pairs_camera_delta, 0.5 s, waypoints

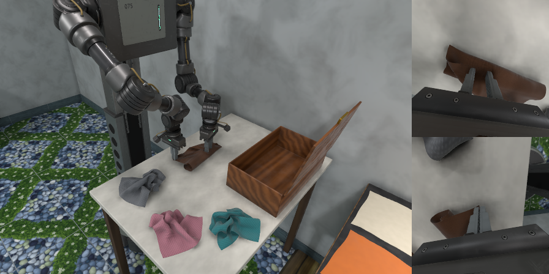R -148 93 1255, -2 84 55, -77 -36 53, 2. L 12 53 1309, -4 82 57, -45 49 -74, 25. Base. Camera 822, 4 -82 -57

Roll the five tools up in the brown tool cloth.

R: position x=+0 y=+0 z=+0 rotation rx=+0.0 ry=-0.1 rz=+0.0 grip=-1 | L: position x=+0 y=-2 z=-1 rotation rx=+0.0 ry=-0.1 rz=+0.0 grip=-4 | base forward=+0 left=+0 turn_left=+0.0
